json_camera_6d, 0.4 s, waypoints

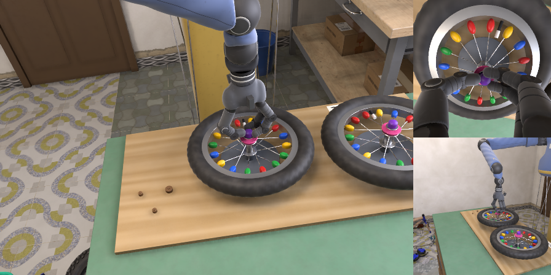R 109 -9 996, 12 74 67, 94 -30 16, 8, tips 0 -14 157, 15 11 159, -15 21 161. Camera 789, -11 -73 -67
{"arm": {"position": [0.109, -0.009, 0.996], "rotation": [-0.315, -0.608, 0.729, 0.942, -0.297, 0.159], "gripper": 0.008, "thumb": [0.000, -0.014, 0.157], "index": [0.015, 0.011, 0.159], "middle": [-0.015, 0.021, 0.161]}}

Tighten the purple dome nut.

{"arm": {"position": [0.109, -0.009, 0.996], "rotation": [0.464, -0.633, 0.619, 0.878, 0.240, -0.414], "gripper": 0.000, "thumb": [0.000, -0.005, 0.152], "index": [0.015, 0.007, 0.157], "middle": [-0.015, 0.005, 0.153]}}
